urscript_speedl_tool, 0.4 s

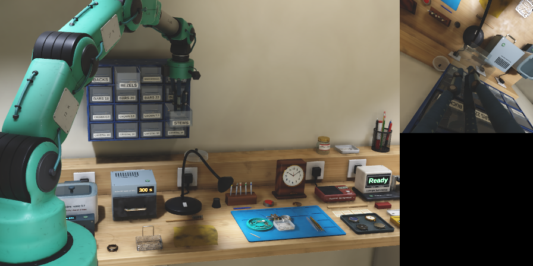R -68 475 1944, -2 100 9, -8 9 -99, 15. Camera 846, 1 28 96, 100 -2 0

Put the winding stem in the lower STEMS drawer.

speedl(in_tool([0.021, 0.035, -0.212, 0.01, 0.00, 0.00]), a=5)
rq_move(145)
